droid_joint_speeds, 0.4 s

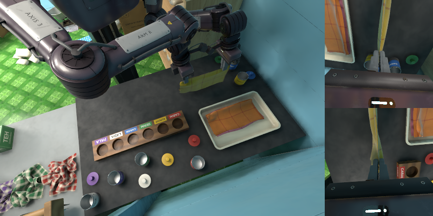R joints 75 0 -100 91 -74 -24 112, 376 106 143, 16 10 -98, 91 -40 10, 2. L joints 3 -9 21 108 -48 -103 -89, 455 280 144, 14 7 -99, -91 41 -10, 2. Torso joints 815. Base. Camera 621 -205 693, -36 23 -91, 68 73 -8

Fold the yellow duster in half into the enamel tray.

[0.14, 0.26, 0.06, 0.14, 0.08, 0.06, -0.15, 1.00, 0.25, 0.03, -0.15, -0.15, 0.07, -0.09, 0.09, 1.00, -0.003, 0.000, 0.000, 0.000]
